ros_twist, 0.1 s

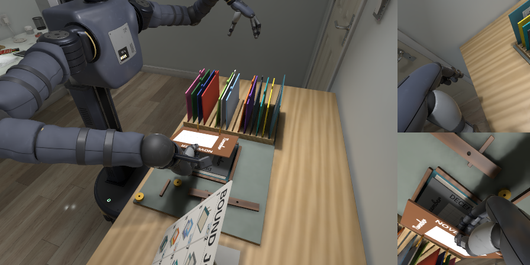R 476 -270 92, 7 97 -24, 2 -24 -97, 3, tips 15 37 124, 21 56 126, 6 55 125, -10 40 60, -19 35 59. L 513 324 249, 0 0 -100, -100 0 0, 96, tips 15 12 123, 21 -106 124, 4 -106 125, -12 -107 122, -28 -104 102. Base. Camera 634 -723 578, -23 72 -65, 96 29 -2

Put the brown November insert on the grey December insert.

right_twist: {linear: {x: -0.001, y: 0.001, z: -0.077}, angular: {x: -0.36, y: 0.09, z: 0.05}}
right_gripper: {position: 0.006}
right_thumb: {thumb_x: 0.000, thumb_y: 0.000, thumb_z: 0.000}
right_index: {index_x: 0.000, index_y: 0.000, index_z: 0.000}
right_middle: {middle_x: 0.000, middle_y: 0.000, middle_z: 0.000}
right_ring: {ring_x: 0.000, ring_y: 0.000, ring_z: 0.000}
right_little: {little_x: 0.000, little_y: 0.000, little_z: 0.000}
left_twist: {linear: {x: 0.000, y: 0.000, z: 0.000}, angular: {x: 0.00, y: 0.00, z: 0.00}}
left_gripper: {position: 0.096}
left_thumb: {thumb_x: 0.000, thumb_y: 0.000, thumb_z: 0.000}
left_index: {index_x: 0.000, index_y: 0.000, index_z: 0.000}
left_middle: {middle_x: 0.000, middle_y: 0.000, middle_z: 0.000}
left_ring: {ring_x: 0.000, ring_y: 0.000, ring_z: 0.000}
left_little: {little_x: 0.000, little_y: 0.000, little_z: 0.000}
cmd_vel: {linear: {x: 0.000, y: 0.000}, angular: {z: 0.00}}
